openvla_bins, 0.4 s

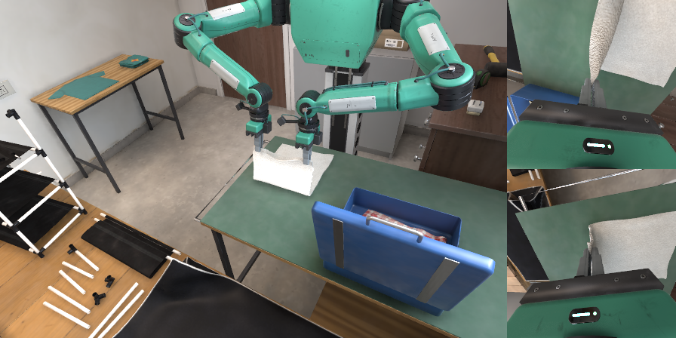R 20 -80 1161, 1 82 58, 50 -50 71, 4. L 187 -30 1073, 6 83 56, 47 -52 71, 4. Base. Camera 1610, -11 -75 -65

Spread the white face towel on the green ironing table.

145 103 150 119 122 136 0 145 103 149 116 125 136 0 128 128 128
